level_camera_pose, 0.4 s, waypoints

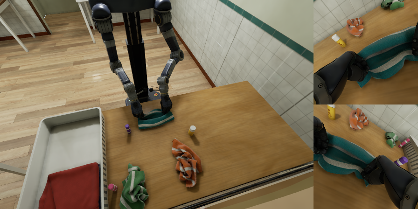R -121 910 575, 17 98 4, 26 0 -97, 0, tips 14 46 123, 22 51 126, 4 56 126, -12 44 119, -27 49 109. L 38 916 617, -16 98 -7, -41 0 91, 0, tips 16 -51 119, 21 -55 124, 4 -55 124, -13 -52 121, -28 -54 109. Base. Camera 1733, -1 80 59, 100 1 0
R470728394517598504526500403000t500500500i500500500m500500500r500500500l500500500 L509729404484598493459500591000t500500500i500500500m500500500r500500500l500500500 B500500500

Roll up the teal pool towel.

R470727393517598504526499403000t505528485i497483492m501490495l500501500 L510728405485598492463501593000t503485492i499515494m501506497l500501500
